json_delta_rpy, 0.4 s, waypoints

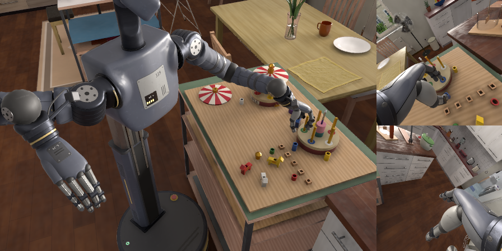R 304 -408 1329, 0 0 -100, 100 0 0, 96, tips 15 -12 123, 21 106 124, 4 106 125, -13 107 122, -28 104 102. L 507 416 1022, 18 -11 -98, -58 -82 -1, 45, tips 15 -17 124, 23 -76 126, 6 -78 125, -10 -40 66, -21 -39 59. Base. Camera 796 -569 1903, -51 54 -67, 76 65 -5

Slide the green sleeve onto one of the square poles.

{"right": {"position": {"x": 0.1, "y": 0.0, "z": -0.1}}, "left": {"position": {"x": -51.3, "y": -37.9, "z": -62.1}, "rotation": {"roll": -1.4, "pitch": -0.8, "yaw": -18.0}, "grip": 0.38, "thumb": {"thumb_x": -0.4, "thumb_y": -6.0, "thumb_z": -0.2}, "index": {"index_x": 0.0, "index_y": 4.7, "index_z": -0.3}, "middle": {"middle_x": 0.0, "middle_y": 4.3, "middle_z": -0.3}, "ring": {"ring_x": 0.0, "ring_y": 0.0, "ring_z": -1.5}, "little": {"little_x": -0.1, "little_y": 0.0, "little_z": -1.3}}, "base": {"forward": -0.2, "left": 0.0, "turn_left": 0.0}}
